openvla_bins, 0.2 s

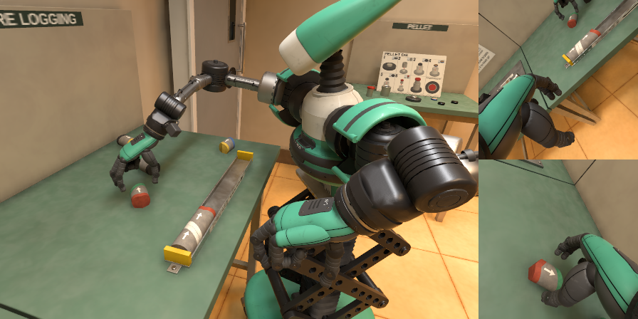R -271 61 778, -3 89 45, -90 17 -40, 68, tips 15 5 125, 24 88 126, 6 88 126, -10 40 66, -22 39 60. L 81 151 408, -4 89 46, 89 23 -38, 68, tips 15 -5 125, 24 -88 126, 6 -89 125, -10 -40 66, -22 -39 59. Base. Camera 478, 4 -89 -45

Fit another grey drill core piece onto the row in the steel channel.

127 128 128 128 127 127 182 128 128 128 128 128 128 128 128 128 128 128 128 128 128 128 128 128 128 128 128 128 181 128 128 128 128 128 128 128 128 128 128 128 128 128 128 128 128 128 128
